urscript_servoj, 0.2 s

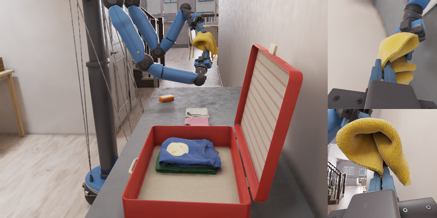R joints -10 17 59 130 -79 -128, 558 39 309, 20 80 57, 92 -36 18, 7. L joints -3 21 130 38 -106 -112, 538 60 427, 49 -62 -61, -38 48 -79, 7. Torso joints 766. Base. Camera 529 -1787 574, -13 94 -32, 99 12 -4
servoj([-0.1765, 0.2941, 1.0360, 2.2739, -1.3802, -2.2397]) # right
rq_move(236) # right
servoj([-0.0495, 0.3603, 2.2754, 0.6705, -1.8571, -1.9559]) # left
rq_move(236) # left
set_torso([0.766])
set_base([0.000, 0.000, 0.0000])

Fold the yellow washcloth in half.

servoj([-0.1707, 0.2819, 1.0606, 2.2586, -1.3605, -2.2252]) # right
rq_move(254) # right
servoj([-0.0469, 0.3539, 2.2804, 0.6721, -1.8565, -1.9600]) # left
rq_move(239) # left
set_base([0.000, 0.000, 0.0004])
